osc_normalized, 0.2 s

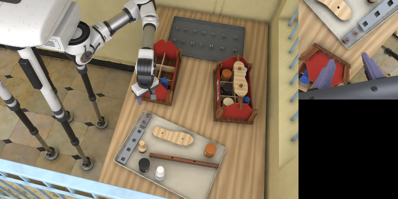R 554 -83 177, 1 0 -100, -66 -75 0, 58. Base. Camera 725 -746 1279, -12 51 -85, 97 23 0

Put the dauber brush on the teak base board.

[0.047, -0.322, -0.077, 0.008, 0.003, 0.034, -0.05, 0.000, 0.000, 0.000]
